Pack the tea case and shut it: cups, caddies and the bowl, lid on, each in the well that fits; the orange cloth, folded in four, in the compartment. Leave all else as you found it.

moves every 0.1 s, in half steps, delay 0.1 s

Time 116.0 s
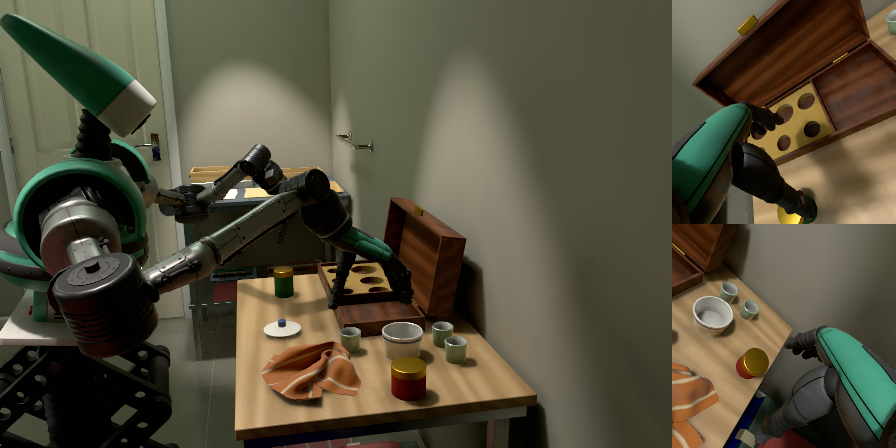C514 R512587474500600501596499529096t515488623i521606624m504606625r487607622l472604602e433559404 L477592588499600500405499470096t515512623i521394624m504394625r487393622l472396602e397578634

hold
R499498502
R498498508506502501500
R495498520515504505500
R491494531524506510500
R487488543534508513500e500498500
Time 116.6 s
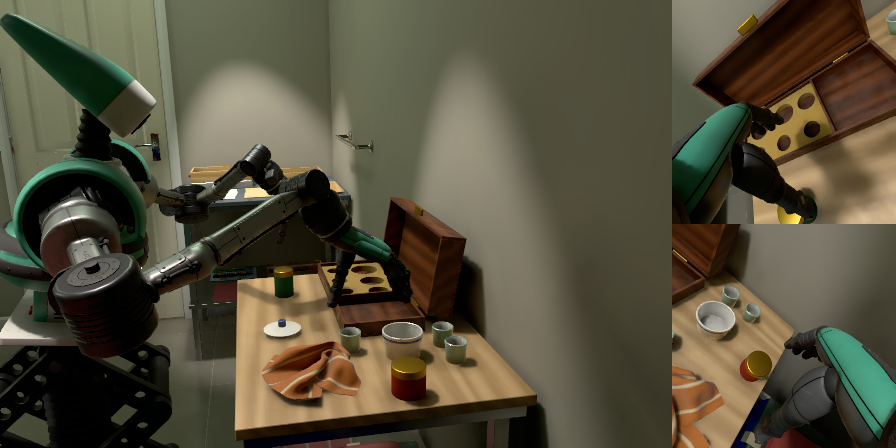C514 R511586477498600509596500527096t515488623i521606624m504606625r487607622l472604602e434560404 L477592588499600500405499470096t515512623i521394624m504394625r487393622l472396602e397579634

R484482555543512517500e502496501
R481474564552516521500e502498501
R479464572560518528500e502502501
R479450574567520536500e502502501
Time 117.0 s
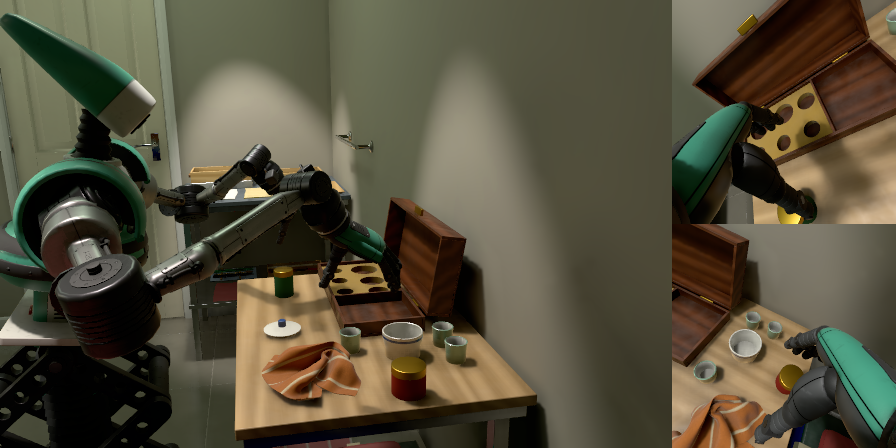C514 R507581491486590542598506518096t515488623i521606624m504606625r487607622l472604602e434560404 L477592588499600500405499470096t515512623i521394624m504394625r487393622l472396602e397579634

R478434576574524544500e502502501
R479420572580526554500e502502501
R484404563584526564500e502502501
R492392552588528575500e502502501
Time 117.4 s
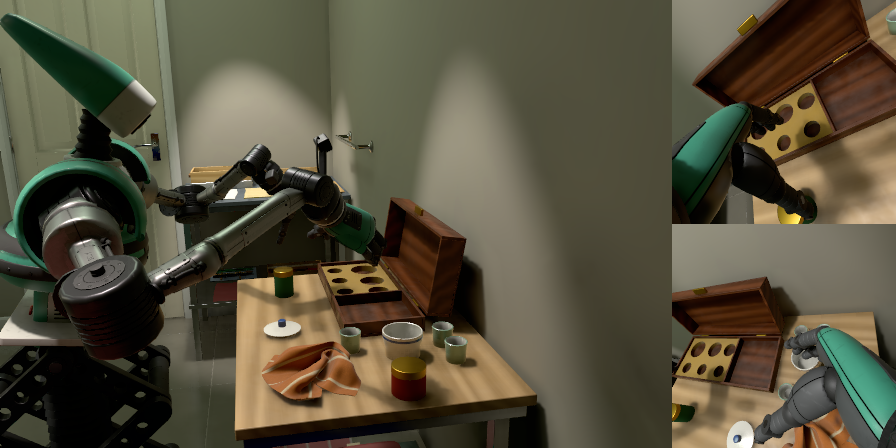C514 R501564509473544585593534512096t515488623i521606624m504606625r487607622l472604602e435561405 L477592588499600500405499470096t515512623i521394624m504394625r487393622l472396602e397579634

R504382538590528583500e502502501
R515380519591524590500e504506504
R529382501593520600500e506506505
R542392483594516607500e504502502
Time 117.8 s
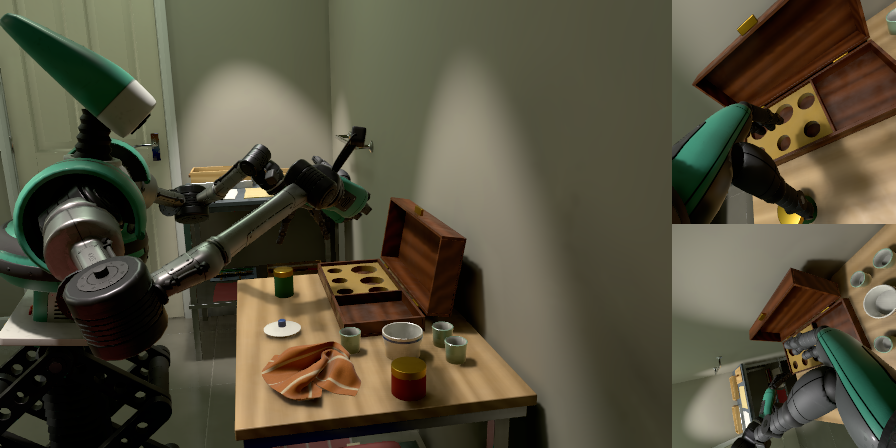C514 R502540516483476596567569529096t515488623i521606624m504606625r487607622l472604602e436561406 L477592588499600500405499470096t515512623i521394624m504394625r487393622l472396602e397578634

R555408467594512612500e506504505
R564426456592506615500e506506505
R570450450593502618500e506506505
R571474448593498618500e506506505
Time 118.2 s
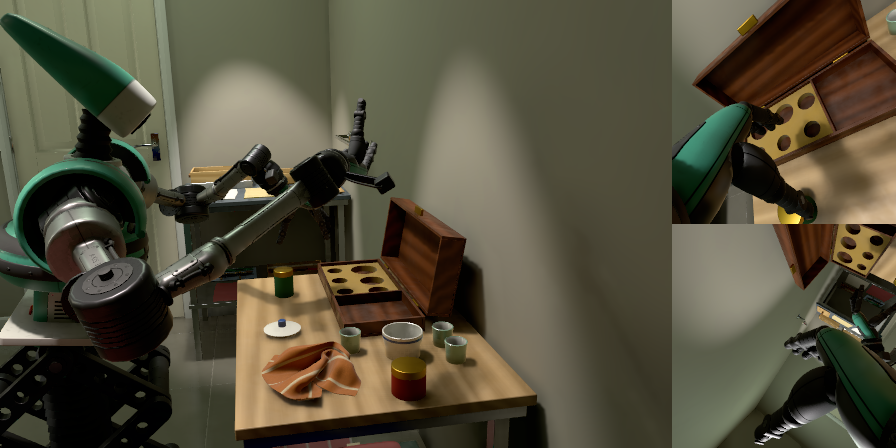C514 R518516507545427552502559581096t515488623i521606624m504606625r487607622l472604602e437562407 L477592588499600500405499470096t515512623i521394624m504394625r487393622l472396602e397579634

R569494452592494615500
R562514457589492612500
R554530464587492608500
R543540472582492604500
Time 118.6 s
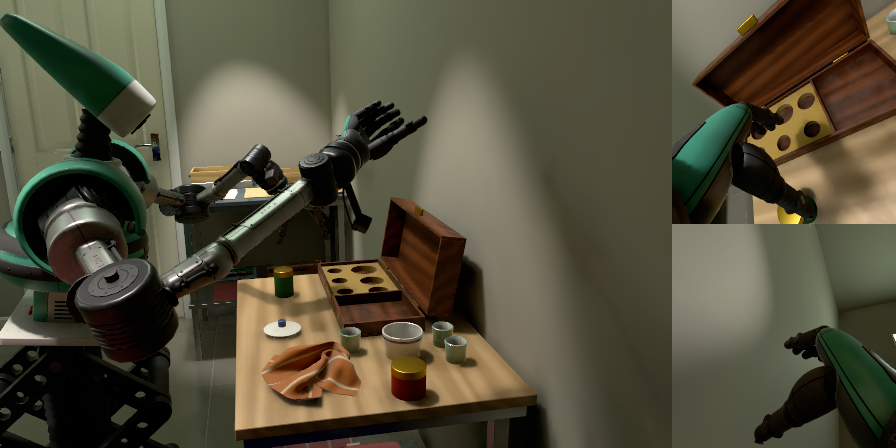C514 R534518495594469517477482596096t515488623i521606624m504606625r487607622l472604602e438563408 L477592588499600500405499470096t515512623i521394624m504394625r487393622l472396602e397579634

R531546482579492598500
R520550492575492591500
R512550499570494584500e504504504
R504546504562496578500
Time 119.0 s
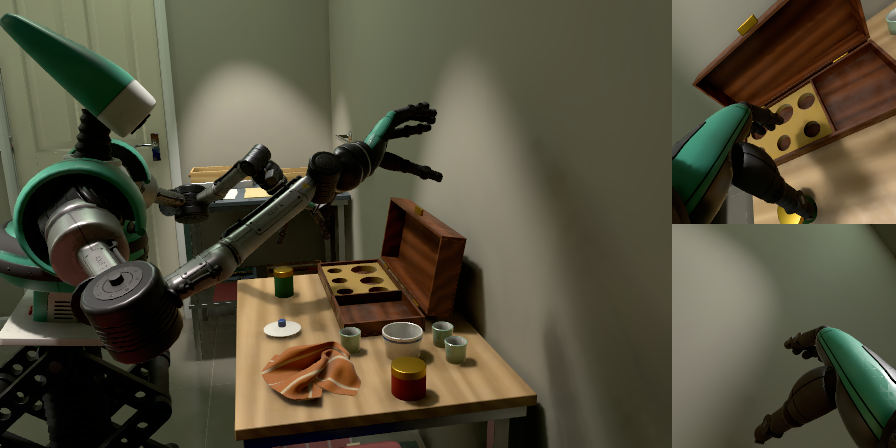C514 R540529493595524521502429570096t515488623i521606624m504606625r487607622l472604602e439564408 L477592588499600500405499470096t515512623i521394624m504394625r487393622l472396602e397579634

R496540507555496570500
R494534508546498561500
R491528509538498553500e504498502
R491524509531498545500e503494499
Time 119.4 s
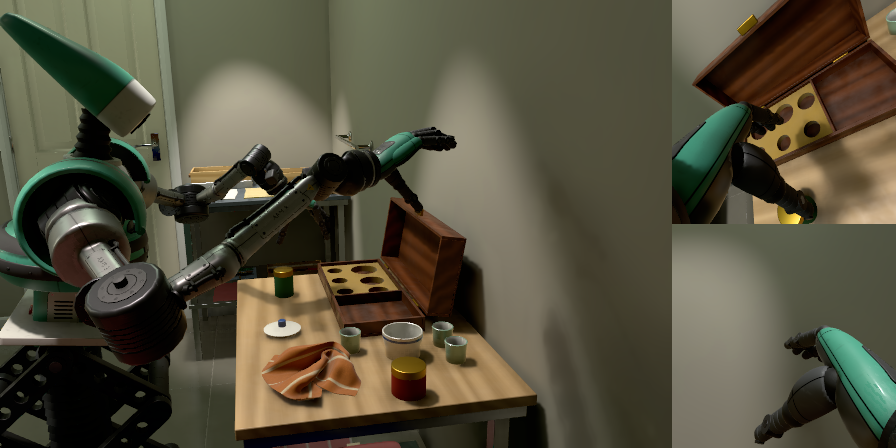C514 R539541495568559544548419535096t515488623i521606624m504606625r487607622l472604602e440564409 L477592588499600500405499470096t515512623i521394624m504394625r487393622l472396602e397578634

R492518507525500535500e502500501
R493512505517500524500e502500501
R494506504509500513500
R497502501504500506500
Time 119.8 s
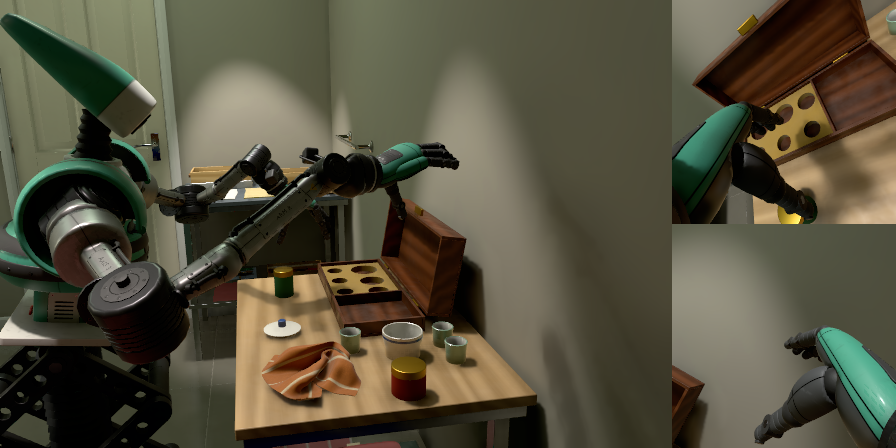C514 R537545497553565554565428523096t515488623i521606624m504606625r487607622l472604602e440564409 L477592588499600500405499470096t515512623i521394624m504394625r487393622l472396602e397579634

hold
hold
hold
R500510500e503514504 L500508500e503518495
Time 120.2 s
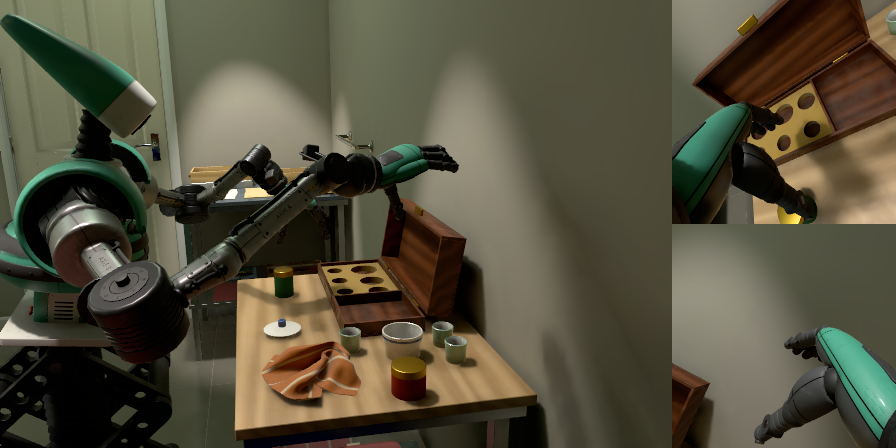C514 R537545497551566555567429522096t515488623i521606624m504606625r487607622l472604602e440564409 L477592588499600500405499470096t515512623i521394624m504394625r487393622l472396602e397579634

R502528501e506540505 L500526500e507548490
R504546502499500502500e510560507 L502544501499500502500e513574487
R505556503e509566504 L504554502e513582487
R504554502e507562504 L502554501e513578488
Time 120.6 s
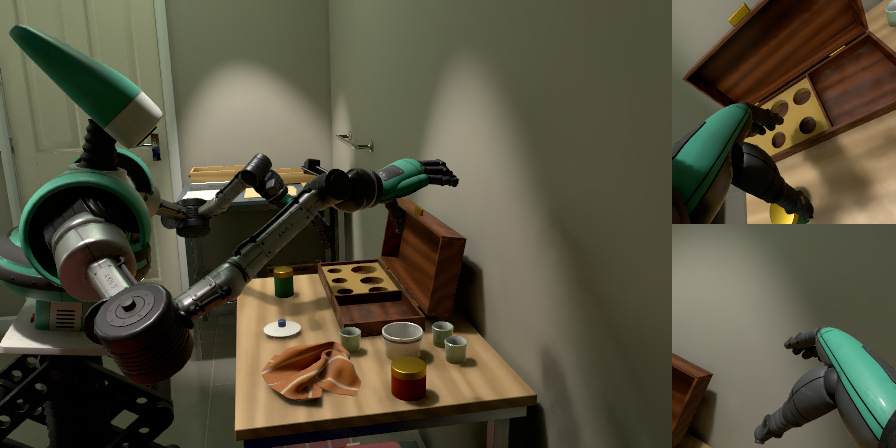C514 R537555497551566555568430522096t515488623i521606624m504606625r487607622l472604602e442575410 L477601588498600500405498470096t515512623i521394624m504394625r487393622l472396602e399593631

R499544502e508558502 L500544500e513572491
R496534500e508556502 L496536498e519568489
R494524499e510554503 L498528499e523566489
R496512498501500498500e513548504 L498514499501500498500e527556487
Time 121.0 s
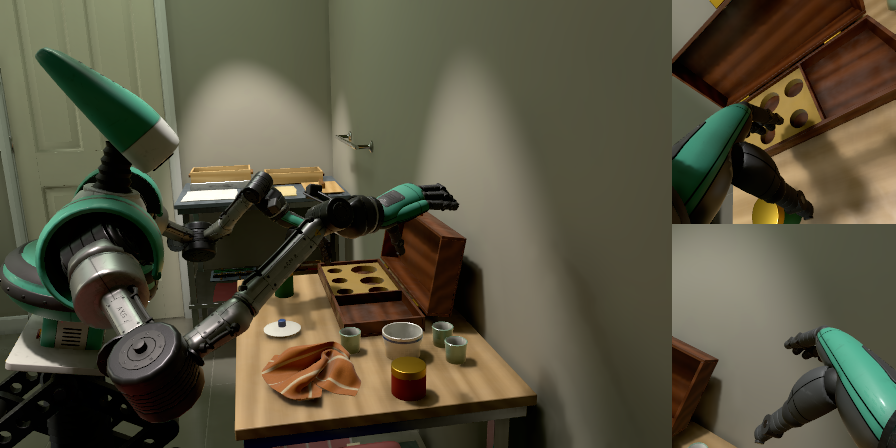C514 R537563497551566555568430522096t515488623i521606624m504606625r487607622l472604602e443585411 L477609588498600500405498470096t515512623i521394624m504394625r487393622l472396602e401604630

R496498498e509526504 L498498499e519530489
Re503506504 L498494499
hold
hold
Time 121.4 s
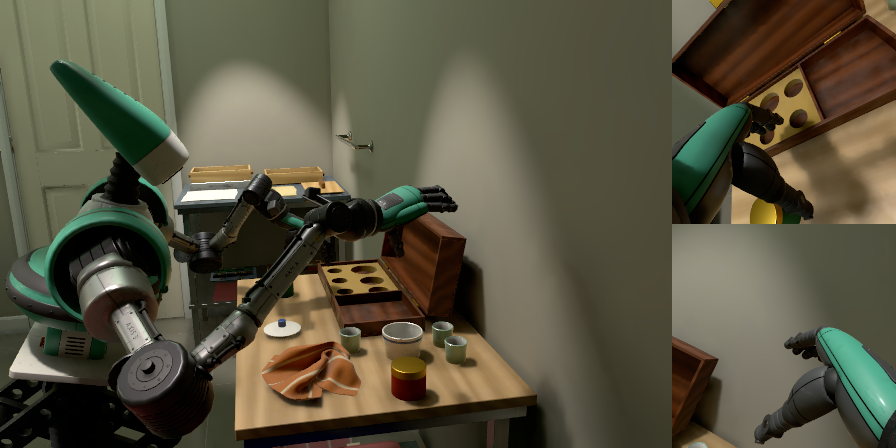C514 R536562497552565555567429521096t515488623i521606624m504606625r487607622l472604602e445591411 L477609588500600500405500470096t515512623i521394624m504394625r487393622l472396602e405612628

R502504501
B501503497
B503511488
B506524474
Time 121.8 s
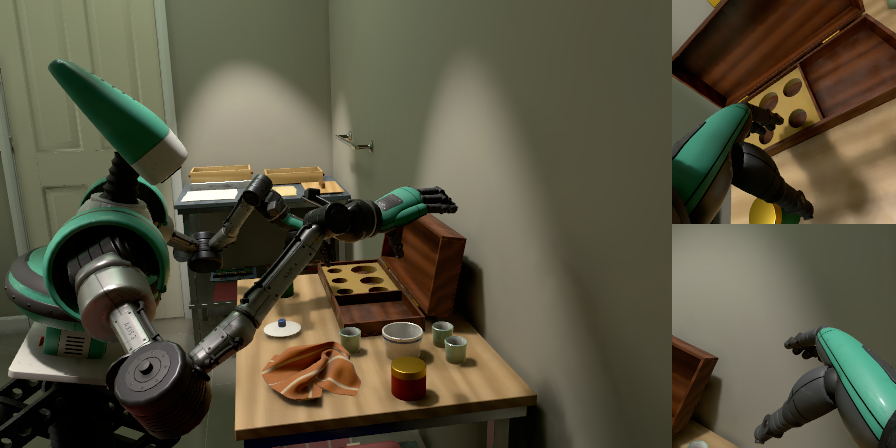C514 R536563496552565555568429520096t515488623i521606624m504606625r487607622l472604602e443591412 L478609588499600501404499472096t515512623i521394624m504394625r487393622l472396602e406612630

B509537460
B512547449
B515553441
B516557437
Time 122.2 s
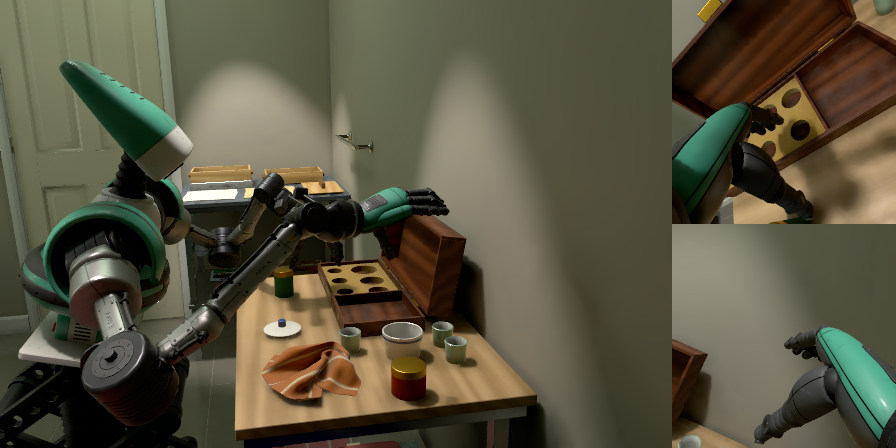C514 R531563492560565546570429510096t515488623i521606624m504606625r487607622l472604602e427591423 L487609592499600500401499486096t515512623i521394624m504394625r487393622l472396602e422612643

B516558436
B515555439
B513549446
B510540457
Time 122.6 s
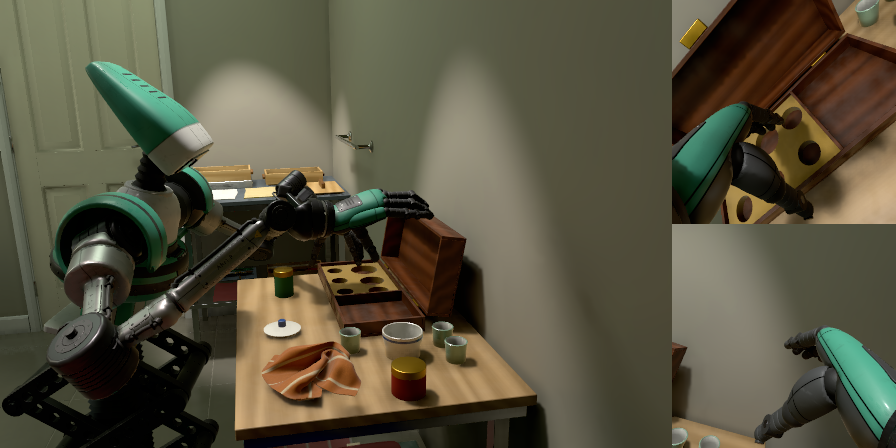C514 R525563489567566536570429499096t515488623i521606624m504606625r487607622l472604602e412591434 L498610594499600500400499502096t515512623i521394624m504394625r487393622l472396602e439612653

B507528469
B504515483
hold
hold
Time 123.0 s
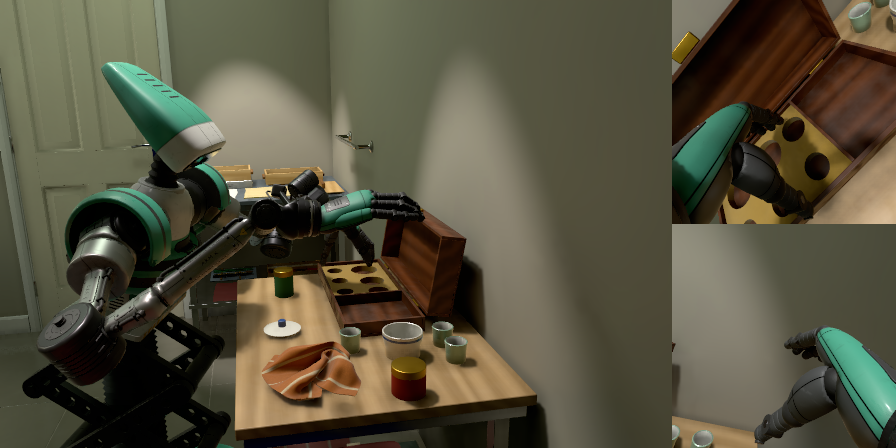C514 R522563487569566530570429493096t515488623i521606624m504606625r487607622l472604602e404591444 L503610594499600500401499510096t515512623i521394624m504394625r487393622l472396602e452612659

hold
hold
hold
hold
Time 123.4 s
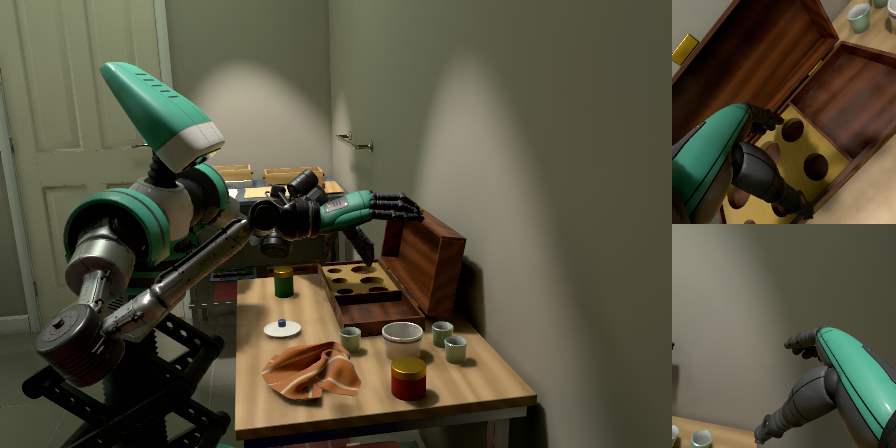C514 R522563487569566530570429493096t515488623i521606624m504606625r487607622l472604602e404591444 L503610594499600500401499510096t515512623i521394624m504394625r487393622l472396602e452612659

hold
hold
Lr500502501
Li501500500m501500500r500525500l501510505
Li502500500m502500500r501555484l504540505
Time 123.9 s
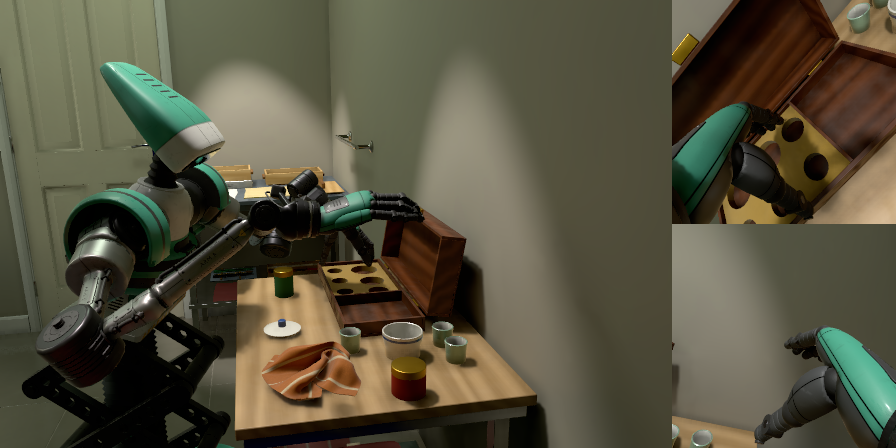C514 R522563486569566530570429493096t515488623i521606624m504606625r487607622l472604602e404591444 L503610594499600501401499510096t515512623i521394624m504394625r488394622l472396602e452612659

Lr502560458l507562484
Li502500500r502540445l506553458
Lr501514461l503526457
Lr501502483l500504471
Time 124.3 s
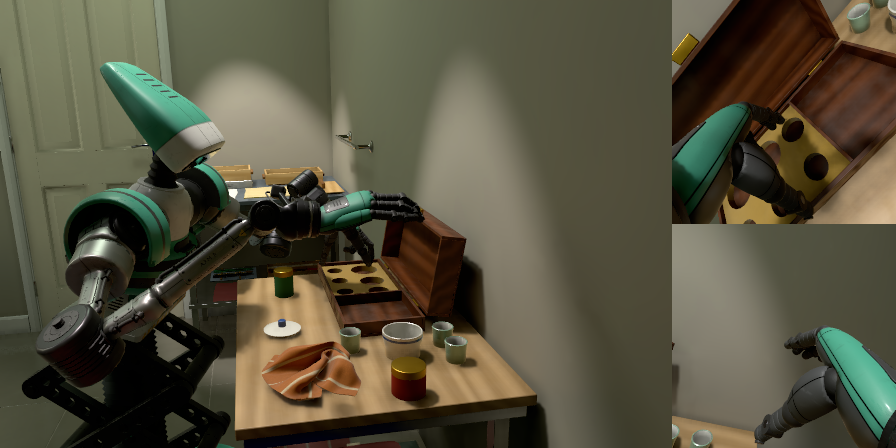C514 R522563486569566530570429493096t515488623i521606624m504606625r487607622l472604602e404591444 L503610594499600501401499510096t515512623i523395624m506394625r489460575l479461578e452612659

Lr501500496l500500492
Ll501500498e502494505
Lr500500499l501500498e505470525
Ll501500498e505446543
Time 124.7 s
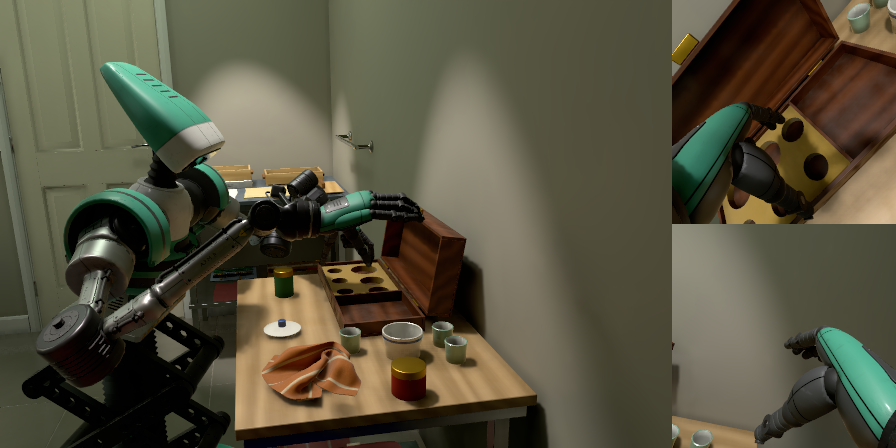C514 R522563486569566531570429493096t515488623i521606624m504606625r487607622l472604602e404591444 L503610594499600501401499510096t515512623i524395624m506394625r490460567l479462563e453609661

Le505434547
Ll500500499e504434542
Le502434537
Le502434532
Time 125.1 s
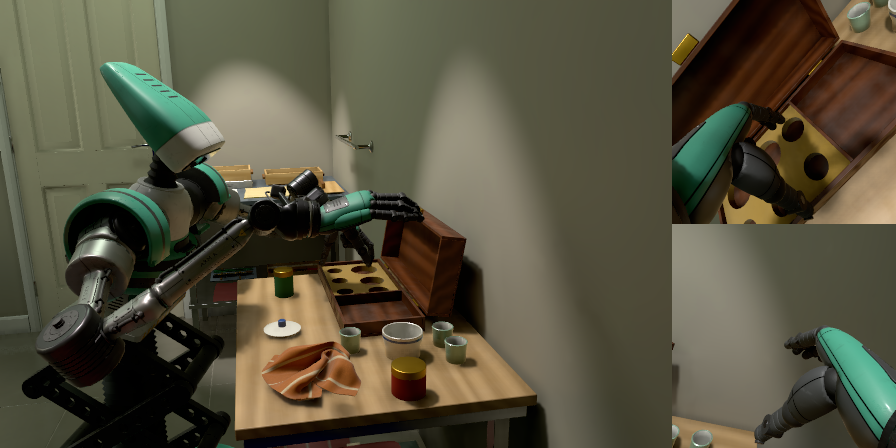C514 R522563486569566530570429493096t515488623i521606624m504606625r487607622l472604602e404591444 L503610594500600501401500510096t515512623i524395624m506394625r490460566l479462560e454595670

Le500436527
Le497440523
Le496446518
L497500501
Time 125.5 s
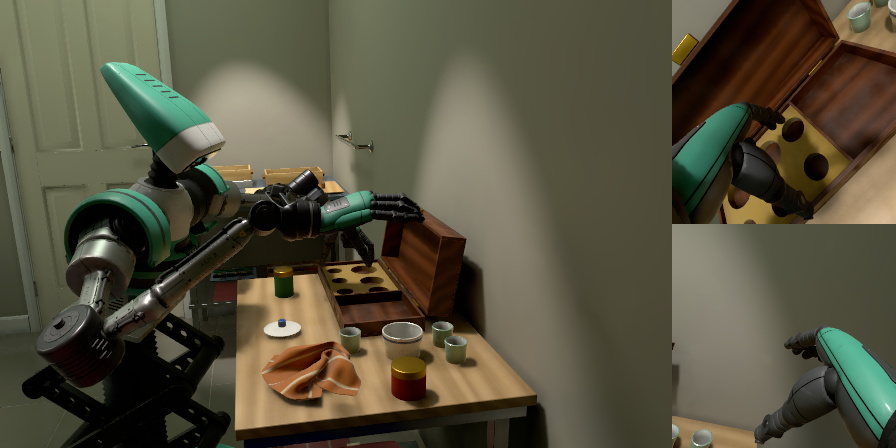C514 R522563486569566530570429493096t515488623i521606624m504606625r487607622l472604602e404591444 L503610594500600501400500510096t515512623i524395624m506394625r490460566l479461560e453582675

hold
hold
hold
hold
R489500495499502506500 L500500478500506500500t500496501i500507501m500504500
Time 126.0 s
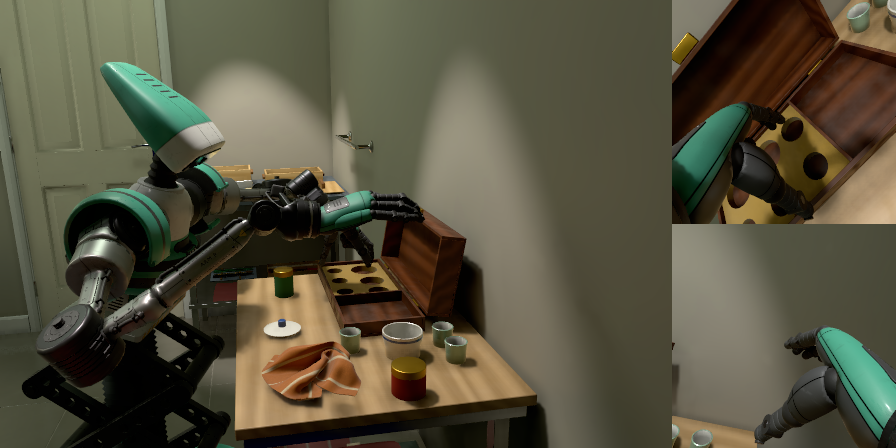C514 R522563486569566531570429493096t515488623i521606624m504606625r487607622l472604602e404591444 L503610594500600500401500510096t515512623i524395624m506394625r490460566l479461560e453581676

R477502488497506514500 L500504451500512500500t500490501i500513501m500510500
R465506480496510522500 L498506423500520500500t500489501i500514501m500512500e543504450
R456508476493514528500 L497508403500524500500t500488500i500512500m500512500e550504436
R451508473492514534500 L498506392500528500500t500488500i500504500m500512500e550508422
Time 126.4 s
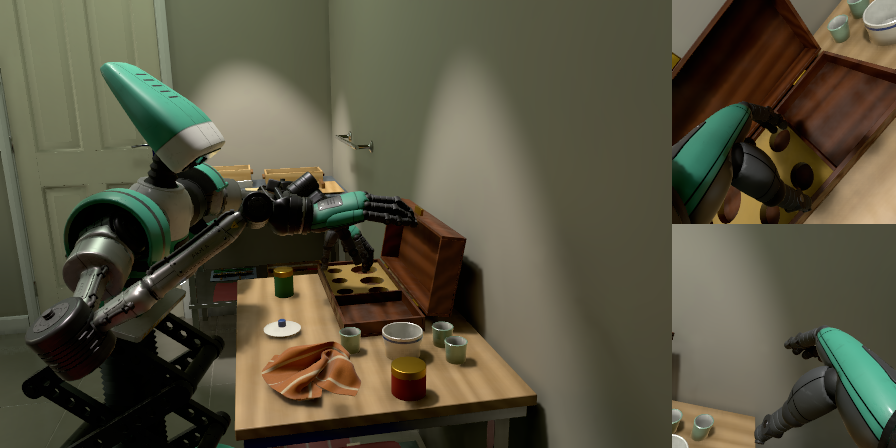C514 R516565483562574525578438491096t515488623i521606624m504606625r487607622l472604602e398584441 L503611581499600501402499521081t515502624i524408626m506404625r490460566l479461560e462582665

R447508471494514535500 L498508387500528500500t500494500i500504500m500505500e546508418
R448510470492516534500e479458494 L497508385499528497500t500495500i500503500m500505500e540506415
R448512470491516536500e496482498 L497508385499530497500t500496500i500502500m500501500e534506414
R448510470493514537500e501486498 L497508385498530499500t500489500i500504500m500504500r500499498l500499498e528504413
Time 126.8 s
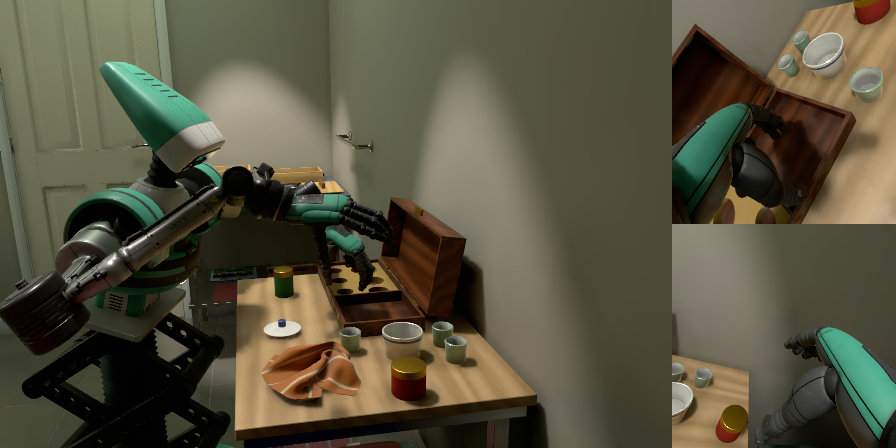C514 R504567476543589514590459484096t515488623i521606624m504606625r487607622l472604602e394575440 L503613556499600501409499541065t515493624i524414626m506413625r490460566l479461560e471584646

R448510470494514535500e503486499 L497510385498530499500t500497500i500501500m500501500r500499500l500500499e522502412
R446510469492516534500 L497508394498526499500t500502500
R446510469492516534500 L498506410498522499500i500499500r500500501l500500501
R454510472493514532500 L499504435496516498500
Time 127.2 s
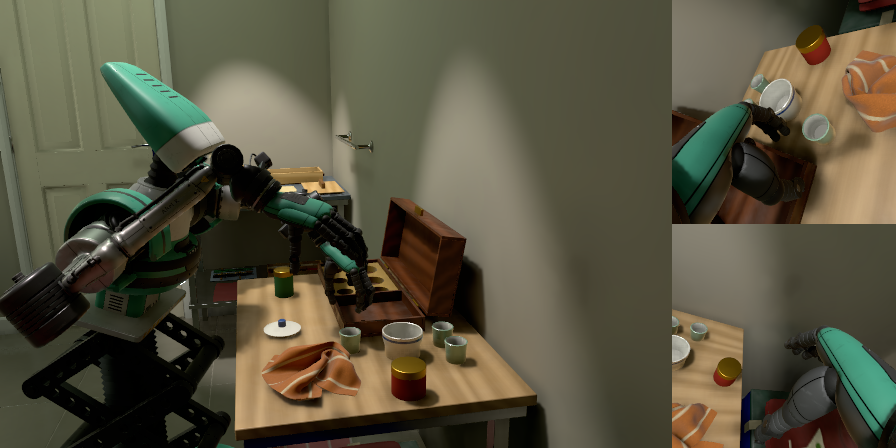C514 R492570469520598505595482474096t515488623i521606624m504606625r487607622l472604602e395573440 L503615533499600502420498559059t515490624i524416626m506415625r490459566l479461559e475584628

R461510476493510528500e521506502 L499502457496512498500
R470508483494508521500e511496501 L501500480
R480504490497506514500e511502501
Re506500501
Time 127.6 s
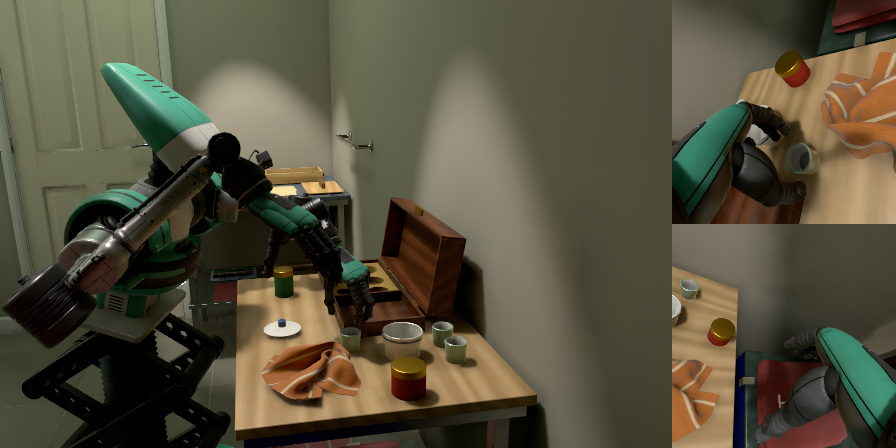C514 R484572464502600500595498467096t515488623i521606624m504606625r487607622l472604602e398573440 L503615524500600501424499565062t515492624i524415626m506414625r490459566l478461560e475584623

R498500499499500502500 L499502502
hold
hold
L504514500t500497500i500502500m500503500
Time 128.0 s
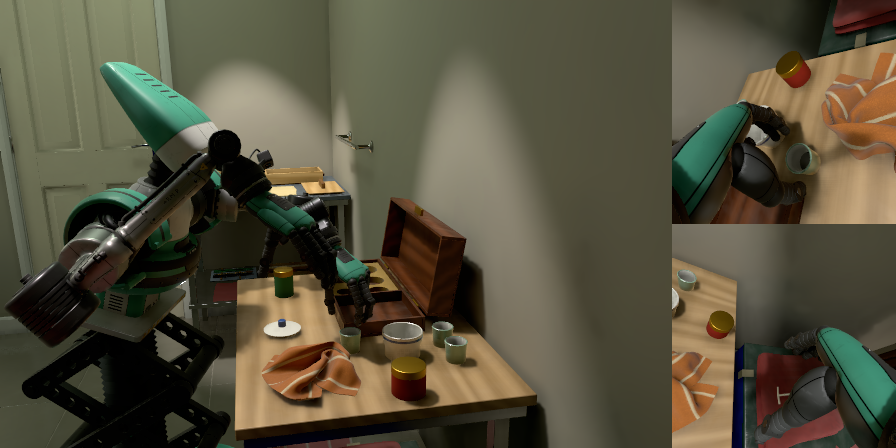C514 R483572464500600500594500467096t515488623i521606624m504606625r487607622l472604602e398573440 L503616525500600500424500565062t515492624i524415626m506414625r490459566l478461560e475584624

L509528500i500501500m500501500
L508532502t500492500i500503500m500503500r500500498l501500498
L504530502t500499500i500499500m501500500r500501500l501500500
L500530500t500495500i500503500m500504500r500500499l500500499
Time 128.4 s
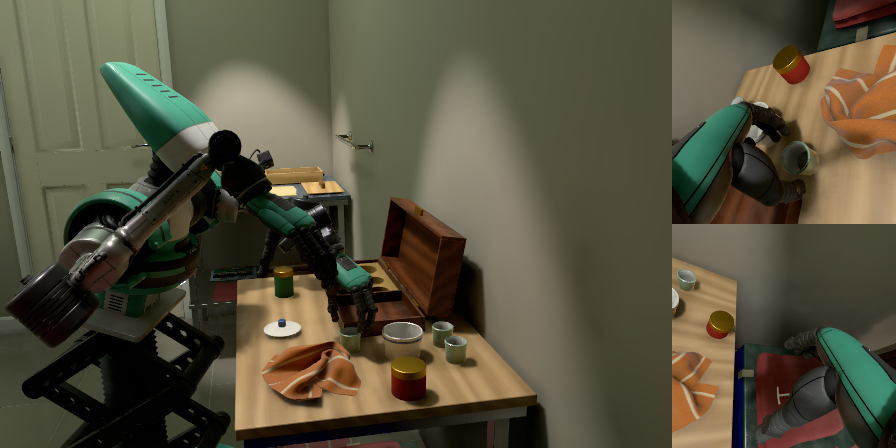C514 R483572464500600500594500467096t515488623i521606624m504606625r487607622l472604602e398573440 L504621525500600500424500565055t515487624i524417626m506417625r490459565l479461559e474587624

L498526499t500499500i500502500m500502500r500500501l500500501
L499514502t500493500i500508500m500508500
L499504502t500489500i500512500m500511500
Li500512500m500512500
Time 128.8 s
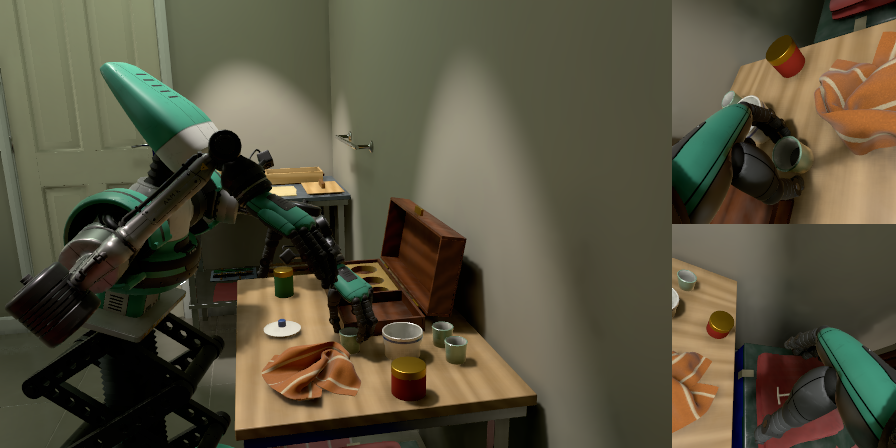C514 R483572464500600500594500467096t515488623i521606624m504606625r487607622l472604602e398573440 L504626525500600500424500565046t515483624i524421626m506422625r490460566l479461560e474589625

Lt500500499i500501500m500501500
Lt500495499i499502499m500500499r500500499l500500499
Lt501488497i499504498m500502498r500500497l501500497
Lt501486498i499506499m500505498
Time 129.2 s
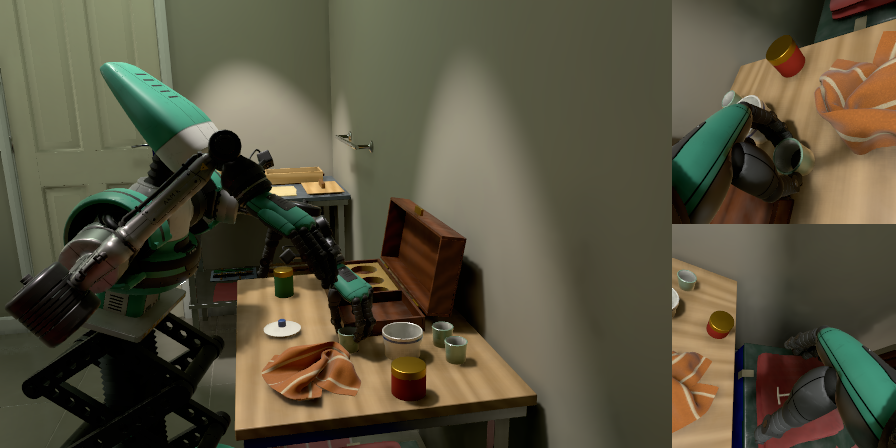C514 R483572464500600500594500467096t515488623i521606624m504606625r487607622l472604602e398573440 L504626525500600500424500565039t515480624i524425626m506426626r490460566l479461560e474589625

L498494499t501486497i499508498m500507498r500500497
L498474499t501487498i499509499r500500497l501500497e505480498
L500448500
L501430507r500500497
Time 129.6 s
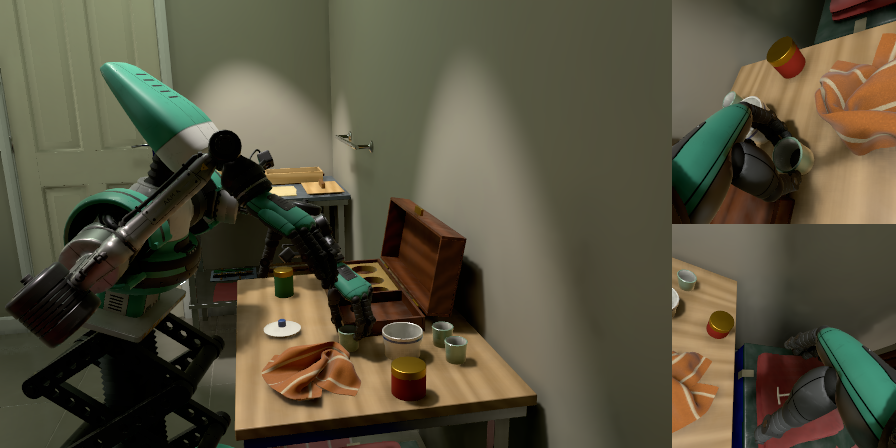C514 R483572464500600500594500467096t515488623i521606624m504606625r487607622l472604602e398573440 L504622525500600500424500565037t515478624i524426625m506427625r490460562l479461556e475586624

L497424519r500500497l500500498
L496440552500502500500
L494464584502504501500
L494484606502506501500r499499498l500499498e484500599
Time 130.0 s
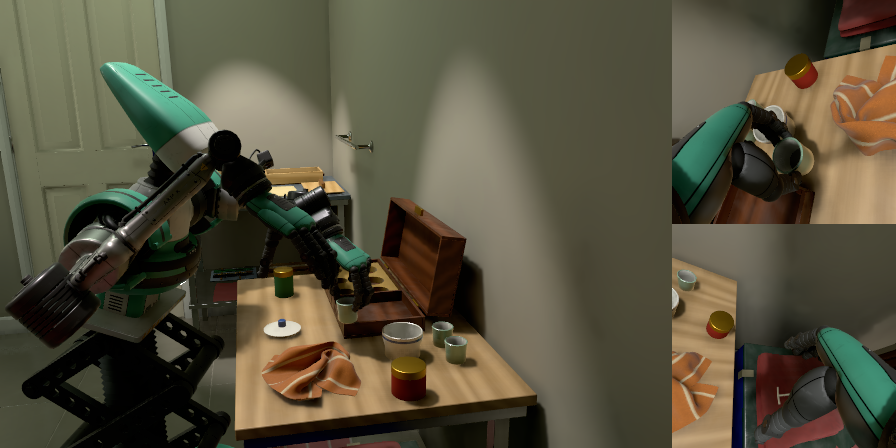C514 R483572464500600500594500467096t515488623i521606624m504606625r487607622l472604602e398573440 L504608532500600500425500566037t515479624i524426626m506428625r491460559l479461553e475582633

L494496615500506500500e474504610
L491502616499506502500e462506611
L491504616501506503500
L493502617r500498499l500499499
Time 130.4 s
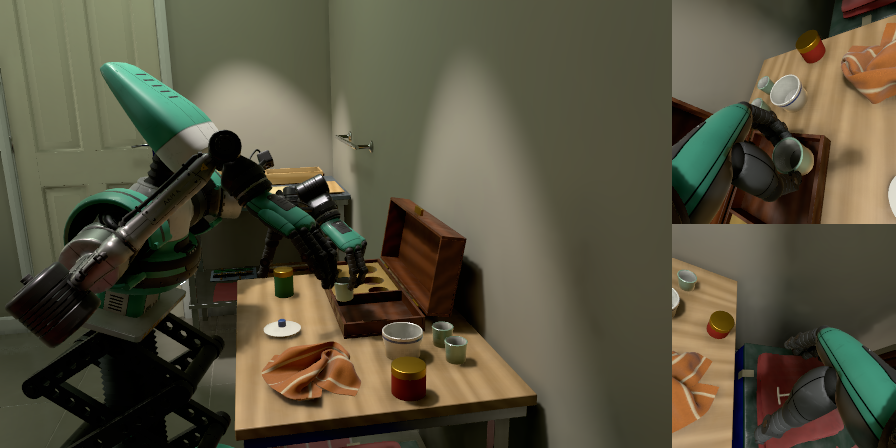C514 R483572464500600500594500467096t515488623i521606624m504606625r487607622l472604602e398573440 L502607557500600500428501569037t515479624i524426626m506428625r490459557l479460552e467583657

L491504616501504503500
L491504616501506503500
L493504617502506501500
L492504619500506500500
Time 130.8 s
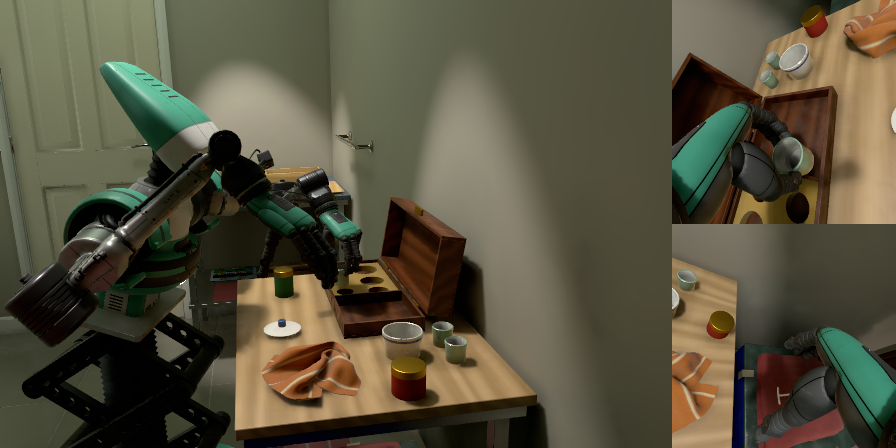C514 R483572464500600500594500467096t515488623i521606624m504606625r487607622l472604602e398573440 L500608579500600500430500571037t515479624i524426626m506428625r490457556l478459551e455583673

L492502619500506500500
L493502617501506503500
L491502616501504503500
L491502616500504500500
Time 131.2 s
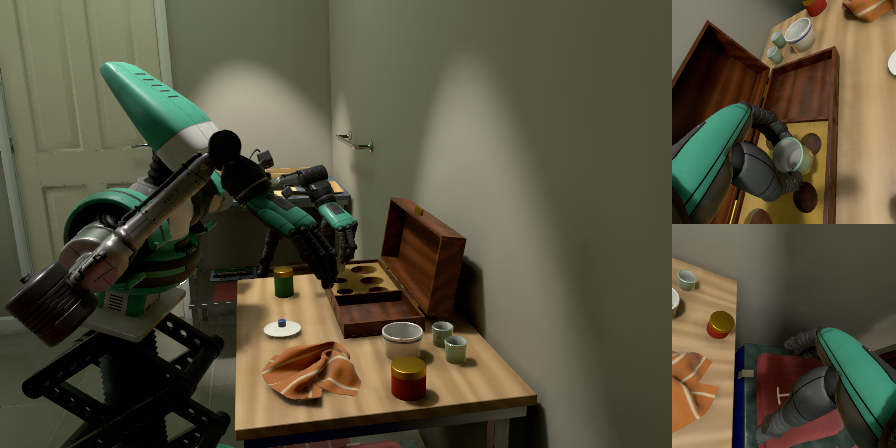C514 R483572464500600500594500467096t515488623i521606624m504606625r487607622l472604602e398573440 L497608608500600500433500575037t515479624i524426626m506428625r490457556l478459551e428575692

L493504613500506500500
L495508600
L495516580501504503500e446476509
L496528547e471492504
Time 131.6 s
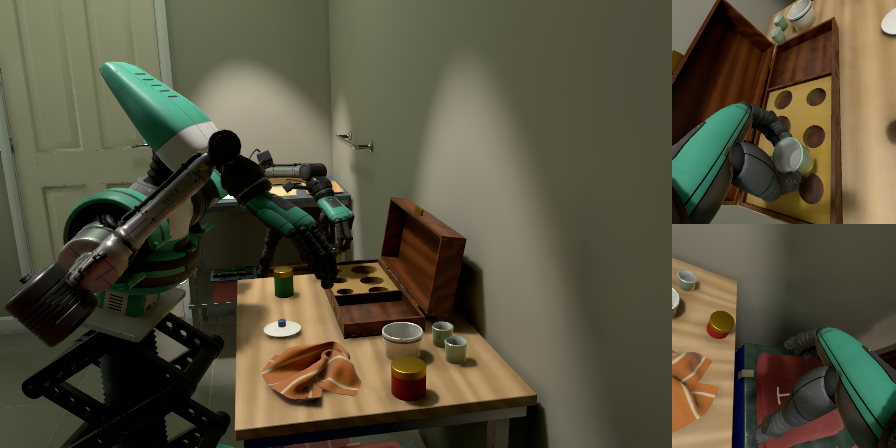C514 R483572464500600500594500467096t515488623i521606624m504606625r487607622l472604602e398573440 L495610631500600500436500577037t515479624i523426626m506428625r490457556l478459551e411566696

L499536520
L500524504
hold
hold
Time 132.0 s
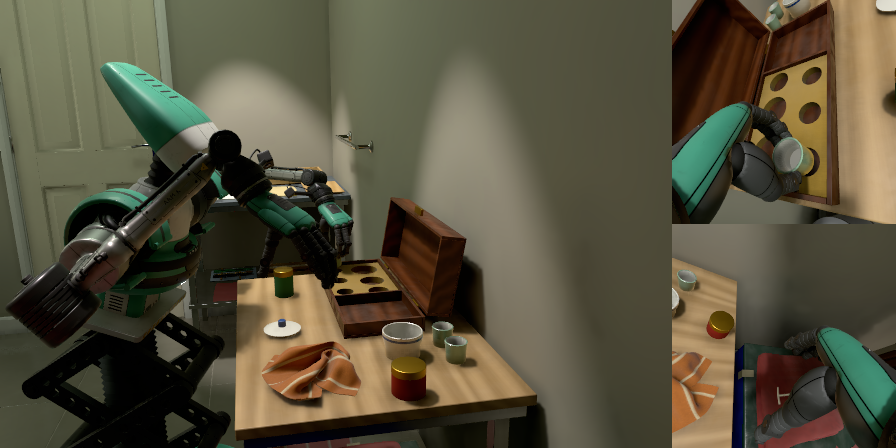C514 R483572464500600500594500467096t515488623i521606624m504606625r487607622l472604602e398573440 L495615635499600500437500577037t515479624i523426626m506428625r490457556l478459551e409566696

L501510498499500502500
L504522497499500506500
L503526499
L500524500
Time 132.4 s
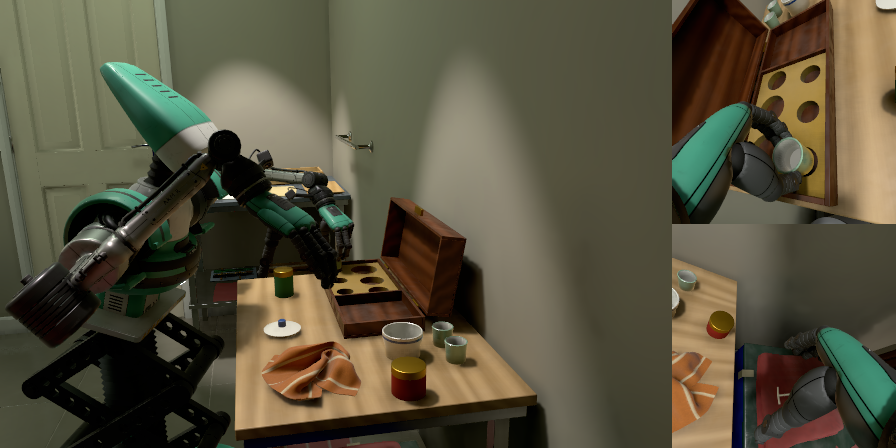C514 R483572464500600500594500467096t515488623i521606624m504606625r487607622l472604602e398573440 L495618635497600500437499577037t515479624i523426626m506428625r490457556l478459551e411567696

L500524500
L498522499
L498514499
L500504500
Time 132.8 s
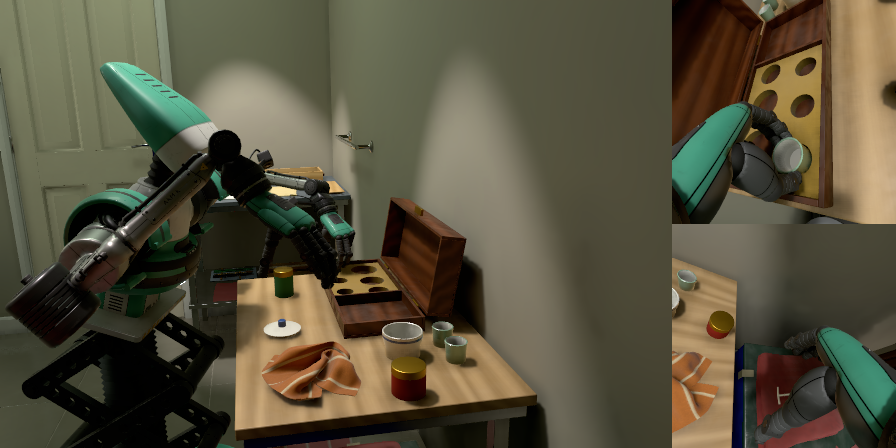C514 R483572464500600500594500467096t515488623i521606624m504606625r487607622l472604602e398573440 L495624635497600500437498577037t515479624i523426626m506428625r490457556l478459551e411567696

Lt502486497m500505500l500499500
hold
hold
Rr500499500
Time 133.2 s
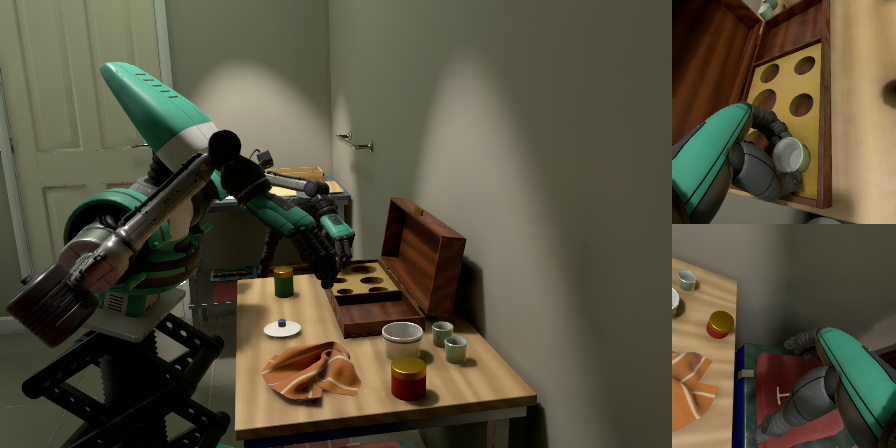C514 R483572464500600500594500467096t515488623i521606624m504606625r487607622l472604602e398573440 L495624635497600500437498577037t515479624i524426626m506428625r490457556l478458551e411567696

Ri501500500m501500500r500480501l501492504
Ri502500500r501448487l503463506
Rm502500500r502437457l507439486
Ri502500500r502456447l507444457
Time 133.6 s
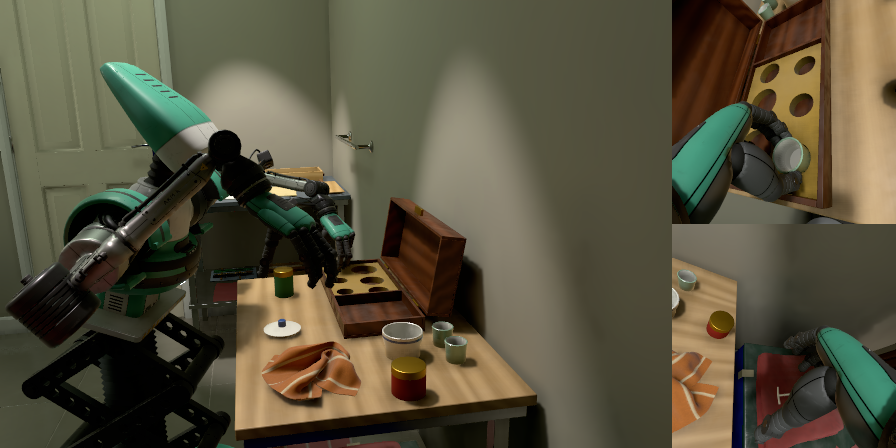C514 R483572464500600500594500467096t515488623i523605624m505606625r488556608l474567608e398573440 L495624635497600500437498577037t515479624i524426626m506428626r490457556l478458551e411567696

Rr502484459l505472452
Rr501498486l501496471
Rr500500498l500501493
Rr500500498l500500498 Lt501489498i500506499m500504499
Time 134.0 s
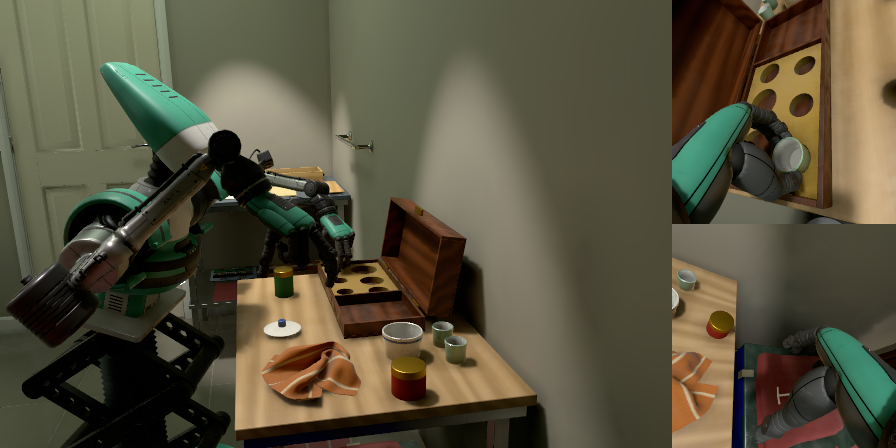C514 R483572464500600500594500467096t515488623i524605624m506606625r490540569l479539561e398573440 L495624635497600500437498577037t515479624i524426626m506428626r490457556l478458551e411567696

Rr500500498l500500498 Lt500496500i500502500m500501500
Rr500500498l500500498 Lt500501500i500499500m500499500
Rr500500498 Lt500501500
Lt500502500i500498500m500498500
Lt500502500i500497500m500497500
Lt500506500i500494500m500494500r500501501l500501501
Lt500505500i500496500r500501504
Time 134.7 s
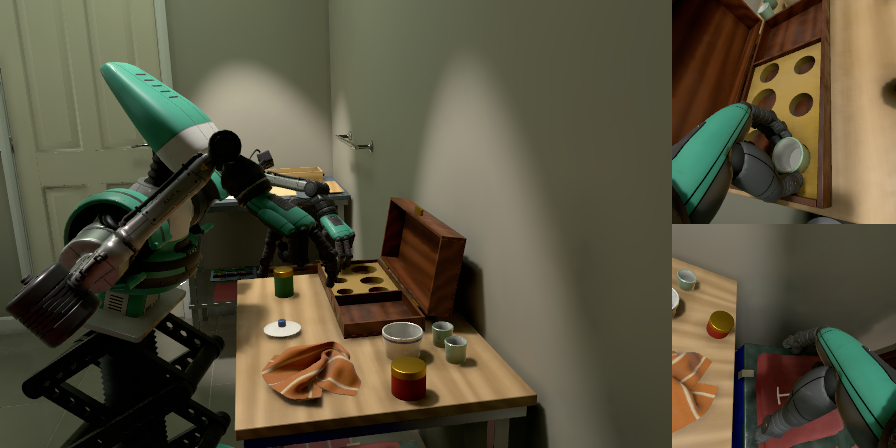C514 R483572464500600500594500467096t515488623i524605624m506606625r490540566l479539560e398573440 L495624635497600500437498577043t515482625i524423626m506425626r490457556l478458551e411567696

Ll501502505
Lr500501507l501501503
R501502503t500503501i500494501m500497500 L500494500r500501505l501502506
R514508512t500508501i500489501m500492500 L500472500r500501505
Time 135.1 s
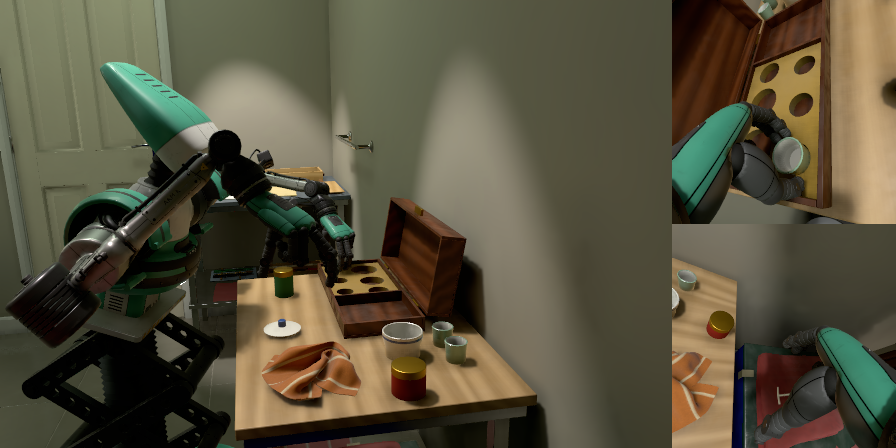C514 R483572464500600500594500467096t515488623i524605624m506606625r490540566l479539560e398574440 L495624635497600500437498577051t515486625i524420626m506420626r490459562l478460555e411567696

R528516525500498500500t500512501i500486501m500488500 L499448502r500500502l500501504
R546526541t500511501i500488500m500488500 L502430510r500500502
R562534555500496500500t500512500i500491500m500488500 L504424518500498500500
R572540565500494500500t500505500i500496500m500495500 L507442526500484500500
